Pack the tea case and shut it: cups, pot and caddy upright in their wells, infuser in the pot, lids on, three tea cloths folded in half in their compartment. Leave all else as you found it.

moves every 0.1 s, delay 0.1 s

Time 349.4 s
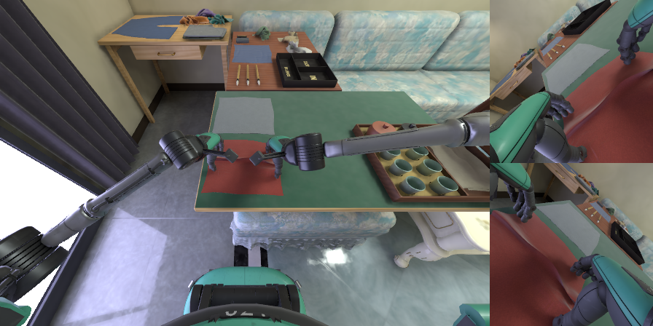C554 R521609328499600508483492598084t515497624i521596625m504596625r487597621l472595607e602526279 L474609333502599511483511402063t515492625i521414626m504414625r488413622l473411609e402582254 E500542

R500501501 L500500505t500499500
R500501503 L500500506t500499499
R500500504 L500500506
R500500505501500500500 L500500507
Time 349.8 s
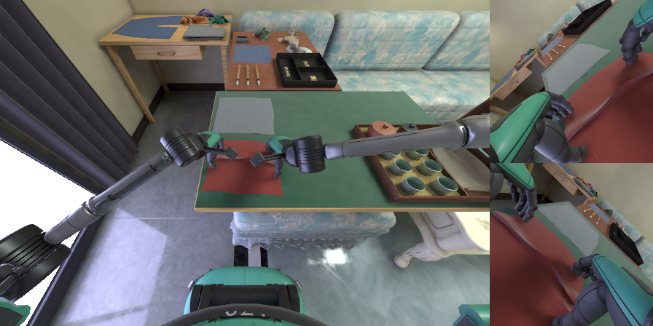C554 R521610329498600508483492598085t515496624i521596625m504596625r487597621l472595607e602527279 L474609335502599511483512402062t515491624i521414626m504414625r488413622l473411609e402582255 E500542

R500500506 L500500507t500502500
R500500506t500502500 L500500506
R500500506 L500500506
R500500505 L500500506
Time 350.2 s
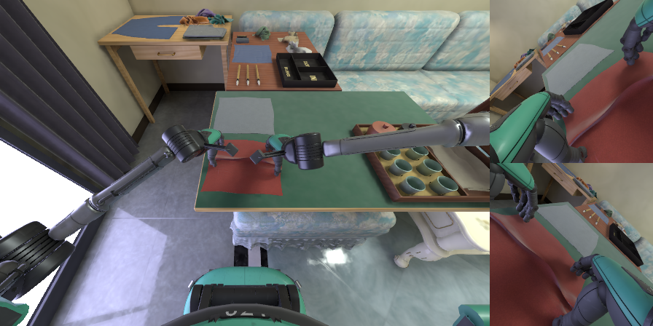C554 R521610331498600509483491598085t515496624i521596625m504596625r487597621l472595607e601527280 L474609338502599511483512402064t515493624i521414626m504414625r488413622l473411609e403582256 E500542

R500501504t499502500 L500500505
Rt499502501 L500500504
R500500501 Lt499499501
Rt499503501
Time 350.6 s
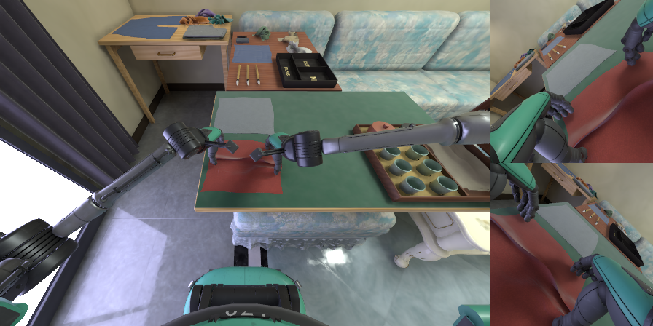C554 R521610333498600509483491598085t515496624i521596625m504596625r487597621l472595607e601527280 L474609340502599511483512402065t515494624i521414626m504414625r488413622l473411609e404582257 E500542

Rt499504500 Lt499498501
hold
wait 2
R500499501497500500500 L500499501496501501500
R500498501495500499500t500502501 L500497502491501502500t500498499
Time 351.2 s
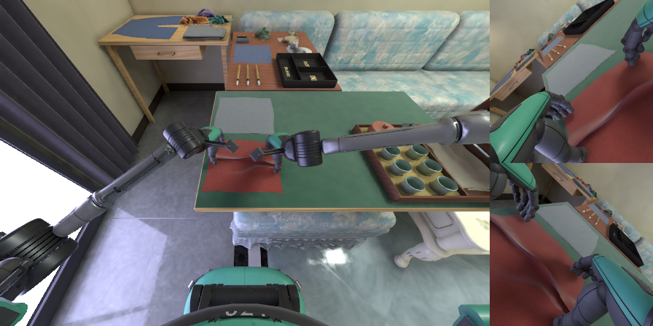C554 R521610333498600509483491598083t515498624i521596625m504596625r487597621l472596607e601527280 L474609340502599511483511402065t515493625i521414626m504414625r488413622l473411609e404582258 E500542

R499498497495500499500t500500501 L501498505488500503500t500499499
R499500493495500499500t500498500 L501501505488500503500t500501500
R500501491 L501502503492500501500t500501500
R500501492 L500502500
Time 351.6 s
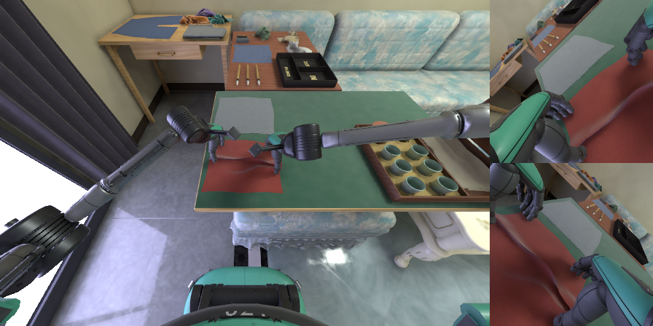C554 R521609331500600501483499598083t515499625i521596625m504596625r487597621l472596607e600525280 L474609341499600496483495402063t515492624i521414626m504413625r488413622l473411609e409580264 E500542

R500501495 L500502500
R500502498 L500502500
R500501500
L500502499
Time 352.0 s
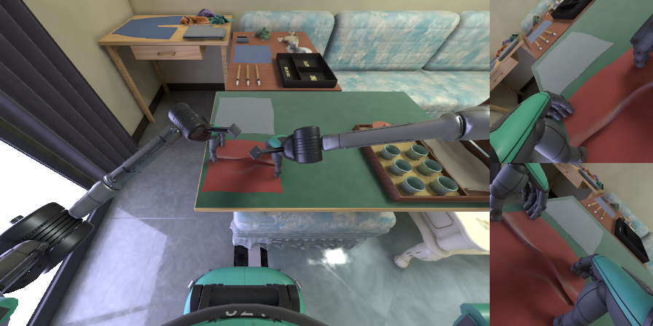C554 R521610329500600501483499598084t514497624i521596625m504596625r487597621l472596607e600525280 L475610341499600493483493402063t515492624i521414626m504414625r488413622l473411609e409580265 E500542

hold
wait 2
L500501497
L500501495
L500502494
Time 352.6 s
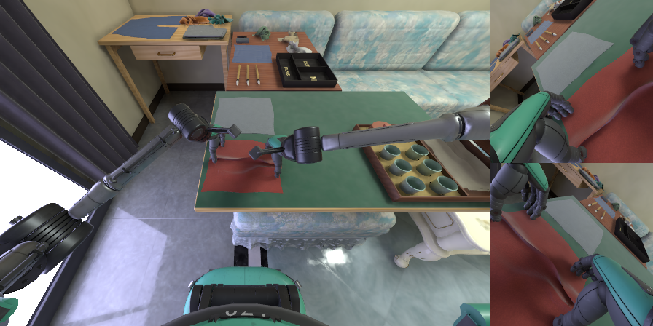C554 R521610329500600501483499598084t514497624i521596625m504596625r487597621l472596607e600525280 L475610341499600494483494402064t515492624i521414626m504413625r488413622l473411609e409580264 E500542

L500502493m500503500
L500502492
L500502491m500505500
L500502491m501506500
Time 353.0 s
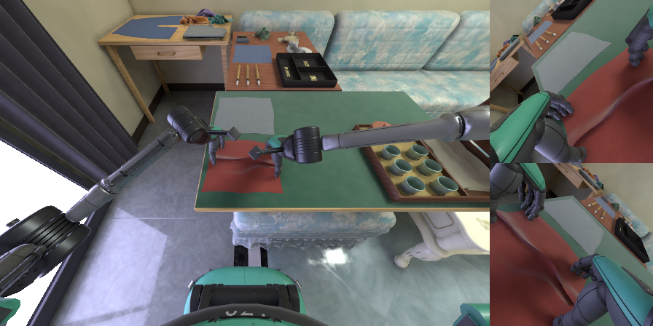C554 R521610329500600501483499598084t514497624i521596625m504596625r487597621l472596607e600525280 L475610339499600494483494402065t515492624i521414626m504410625r488413622l473411609e408581263 E500542

L499501491m501506500
L499501491m501507500
L500501492
L500501492
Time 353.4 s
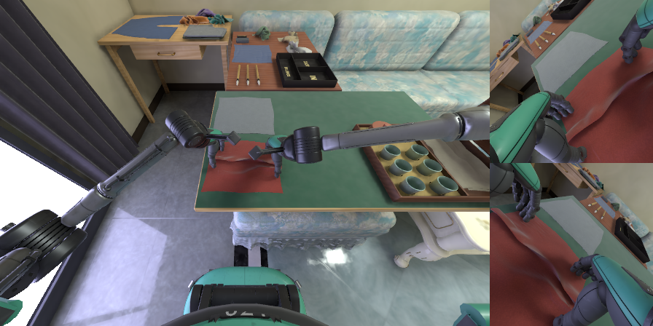C554 R521610329500600501483499598084t514497624i521596625m504596625r487597621l472596607e600525280 L474610335499600494483494402063t515492624i521414626m504413625r488413622l473411609e407581261 E500542

L500501493
L500501494m500503500
hold
Lm499502500
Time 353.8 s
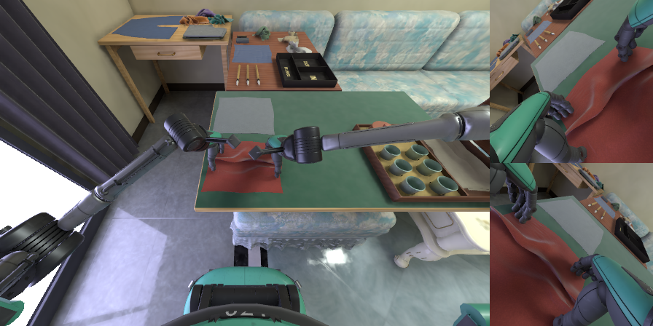C554 R521610329500600501483499598084t514497624i521596625m504596625r487597621l472596607e600525280 L475610333499600494483494402063t515492624i521414626m505415625r488413622l473411609e406582260 E500542

hold
hold
R500500499 L499499499501500500500t500503500i500497500m500498500r500498500l500497499
R500500498 L499498498
R500500497 L499498495502500500500t500508500i500492500m500491500r500493500l500493497
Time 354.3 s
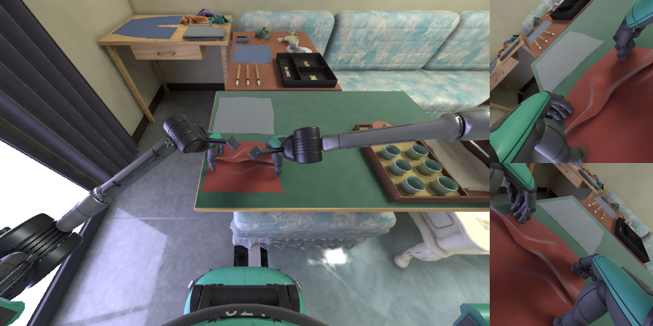C554 R521610329500600501483499598084t514497624i521596625m504596625r487597621l472596607e600525280 L474609332499600494482494402065t515493624i521413626m504414625r488412622l473410609e406582260 E500542

R500500497 L500498493502500500500t500502500i500498500m500496500r500498500l500499500
R500500497 L501499491502500499500t500506500i500494500m500493500r500494500l500495498e493498495
R500500497 L500500491502500499500t501510500i500491500m500490500r500490500l500493497
L499500492503500500500t501511500i500490500m500489500l500492496
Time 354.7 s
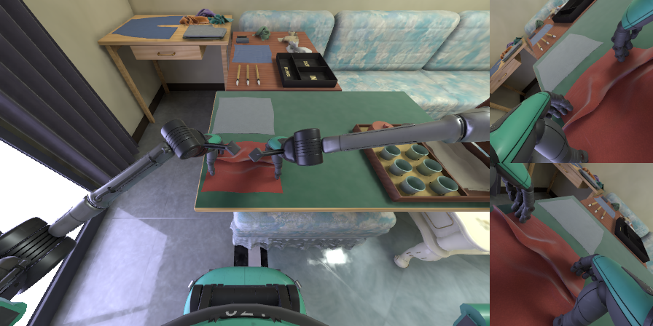C554 R521610328500600501483499598084t514497624i521596625m504596625r487597621l472596607e601526280 L475609329500600497482497402078t514499625i521406626m504407625r488406622l472405607e404581258 E500542

R500500498 L500500493m500493500
L500501495501500500500
L500502496l499498499
hold
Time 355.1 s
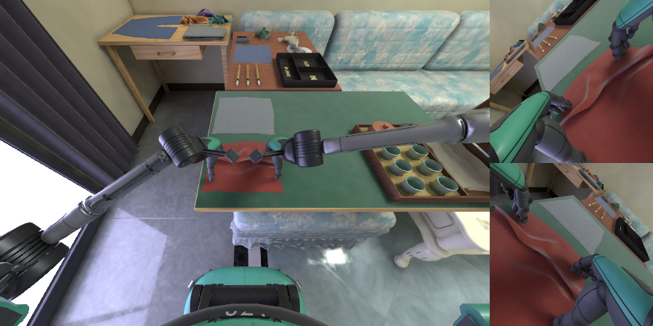C554 R521610327500600501483499598084t514497624i521596625m504596625r487597621l472596607e601526280 L474610327500600500482500402096t516508624i521398625m504398625r488398622l473400605e402581255 E500542

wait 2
Rt501504500i500495500m500495500r500495500l500495502 Lt500494500i500503500m500505500r500505500l500505502
Li500503500
Rt500504500i500495500m500495500r500495500l500495502 Lt499494500r500505500l500505502
Rt500504500i500495500m500495500r500495500l500495501 Lt499495500i500498499m500505500r500505500l500505502
